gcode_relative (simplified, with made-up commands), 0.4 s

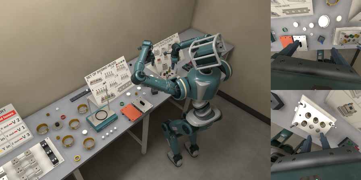R 383 5 992, 1 0 -100, 87 -50 1, 30. L 373 295 1110, 0 -1 -100, 0 -100 1, 110. Base. Camera -699 965 2094, 62 -33 -71, -47 -88 0

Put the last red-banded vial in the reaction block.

T1 G91 G1 X28.0 Y-86.4 Z2.2 A-0.2 B0.1 C-15.3 S29.7
